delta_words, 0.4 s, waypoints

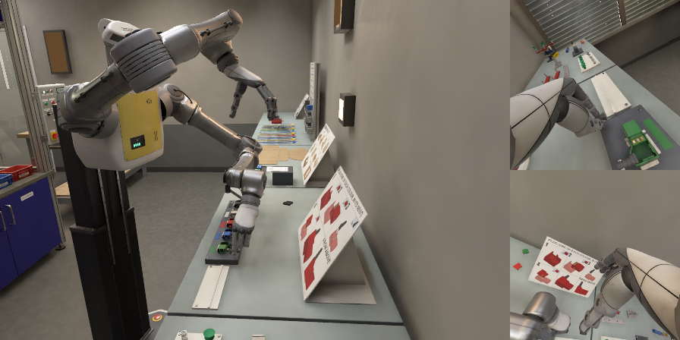R -12 141 1013, 0 100 0, 95 0 -32, 104, tips 9 -10 133, 25 112 135, 7 113 135, -11 113 131. L -78 569 970, -21 98 -3, 8 4 100, 0, tips 17 -40 135, 17 -63 135, 7 -47 73, -11 -45 65. Base. Camera 1475, -1 30 95, 100 3 0

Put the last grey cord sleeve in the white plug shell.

R right 0 tipaway 0 L right 41 up 2 away 79 tipaway 1t501492497i501507498m500500497r500498497 B500500500
